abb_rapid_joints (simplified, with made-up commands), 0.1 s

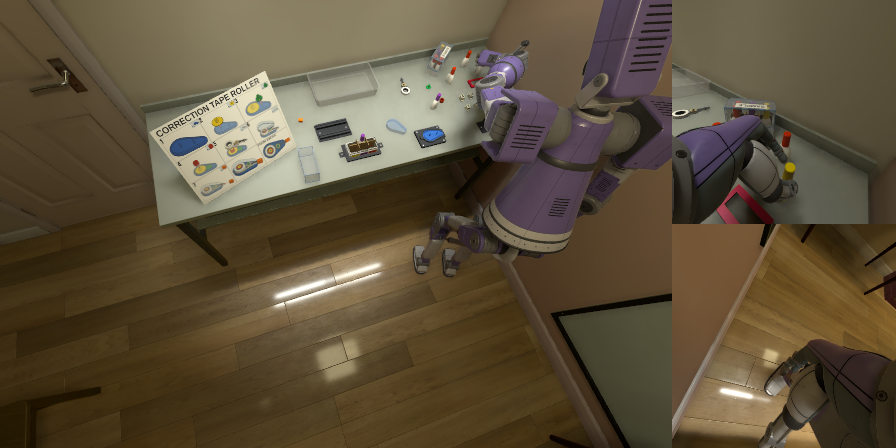R joints 11 20 -41 39 -131 24 -8, 76 -242 410, 48 19 -86, -87 -1 -49, 96, tips 15 -12 123, 21 106 124, 4 106 125, -13 107 122. L joints 84 -3 -65 43 -3 -73 140, 726 34 880, 63 -19 -75, -30 -95 0, 17, tips 15 -24 124, 15 -69 126, 7 -44 74, -10 -40 66. Torso joints 446. Base. Camera -580 692 1917, 38 -2 -93, 7 -100 5
T_ROB_R: MoveAbsJ [11.3,19.6,-40.7,38.9,-131.2,23.7,-8.5], v10, fine, tool0;
T_ROB_R: g_MoveTo 96.0;
T_ROB_R: Set_thumb [15.1,-12.1,123.1];
T_ROB_R: Set_index [21.1,105.7,124.2];
T_ROB_R: Set_middle [4.0,106.3,125.3];
T_ROB_R: Set_ring [-12.5,106.7,121.6];
T_ROB_L: MoveAbsJ [83.8,-3.5,-64.9,42.8,-2.6,-72.9,139.6], v10, fine, tool0;
T_ROB_L: g_MoveTo 17.1;
T_ROB_L: Set_thumb [15.0,-24.1,124.2];
T_ROB_L: Set_index [15.2,-68.8,125.6];
T_ROB_L: Set_middle [6.5,-43.7,74.1];
T_ROB_L: Set_ring [-9.8,-40.1,65.6];
Set_torso [446.5];
Set_base [0.0,0.0,0.0];

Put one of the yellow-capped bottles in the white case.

T_ROB_R: MoveAbsJ [11.4,19.4,-40.8,38.4,-130.7,23.5,-9.0], v20, fine, tool0;
T_ROB_R: Set_thumb [14.9,-12.0,123.1];
T_ROB_R: Set_middle [3.9,106.3,125.3];
T_ROB_R: Set_ring [-12.6,106.7,121.6];
T_ROB_L: MoveAbsJ [84.5,-2.9,-67.2,41.9,-0.5,-70.2,139.3], v100, fine, tool0;
T_ROB_L: g_MoveTo 17.3;
T_ROB_L: Set_thumb [15.6,-24.5,124.2];
T_ROB_L: Set_index [15.2,-69.0,125.6];
T_ROB_L: Set_middle [6.5,-43.2,73.8];
T_ROB_L: Set_ring [-9.8,-40.1,65.0];
Set_base [0.0,-0.1,0.0];
